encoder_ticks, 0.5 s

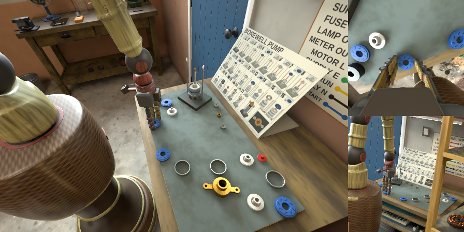R joints 16 8 45 114 0 13 26, 396 -100 34, 1 0 -100, -67 -74 0, 52. Torso joints 299. Base. Camera 218 -561 555, 36 59 -72, 81 -58 -8
2224,2141,2555,3340,2051,2199,2347,52,299,0,0,2048

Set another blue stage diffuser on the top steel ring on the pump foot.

2224,2124,2543,3349,2050,2218,2349,48,299,0,0,2048
